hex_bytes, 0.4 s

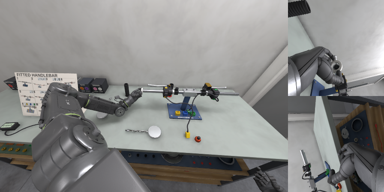R 508 509 117, -31 -38 87, 43 76 48, 31, tips 12 9 91, 13 69 91, 5 36 62, -8 34 55, -18 32 50. L -9 377 511, 86 -50 1, -9 -18 -98, 21, tips 14 -16 91, 14 -61 91, 5 -38 53, -9 -36 47, -18 -35 42. Base. Head 43 40. Camera 551, 0 64 77, 100 0 0

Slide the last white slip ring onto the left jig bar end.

8008008008008008009C68008008008008008008008008008008008008008008007C17F886D800800800EE0800800800800800800800800800800800800800800800800800800800800
